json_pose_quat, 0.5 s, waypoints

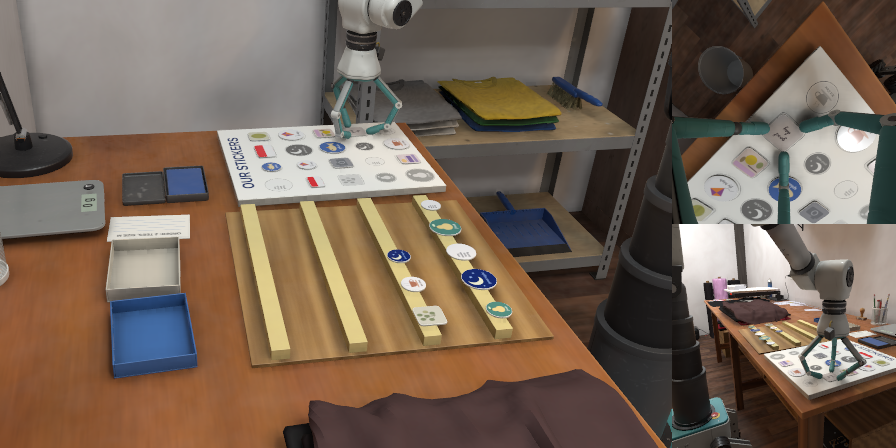R 363 -544 -5, 0 0 -100, -24 97 0, 43, tips 0 -27 166, 25 14 167, -24 14 167. Base. Camera 820 834 636, -26 -83 -50, -96 27 6
{"arm": {"position": [0.363, -0.544, -0.005], "rotation": [0.001, 0.123, -0.992, -0.001], "gripper": 0.043, "thumb": [0.000, -0.027, 0.166], "index": [0.025, 0.014, 0.167], "middle": [-0.024, 0.014, 0.167]}, "base": [0.000, 0.000, 0.000]}

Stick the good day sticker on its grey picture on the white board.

{"arm": {"position": [0.365, -0.535, 0.015], "gripper": 0.046, "thumb": [0.000, -0.030, 0.167], "index": [0.026, 0.015, 0.167], "middle": [-0.025, 0.014, 0.167]}}
